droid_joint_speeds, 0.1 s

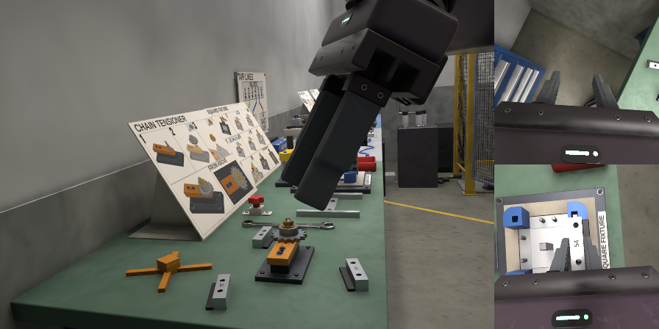R joints 72 115 -127 116 -47 -44 18, 86 -582 78, -20 -49 -85, -93 37 0, 20. L joints -4 126 -23 137 -24 -13 -48, 412 350 253, 50 0 -87, 0 -100 0, 48. Torso joints 878. Base. Camera 468 627 319, -5 -98 -18, -99 7 -8

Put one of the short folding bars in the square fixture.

[-0.01, -0.15, -0.12, -0.12, 0.14, 0.02, 0.03, 0.93, 0.01, 0.00, -0.01, 0.01, 0.00, 0.00, 0.00, 0.56, 0.000, 0.000, 0.000, 0.00]
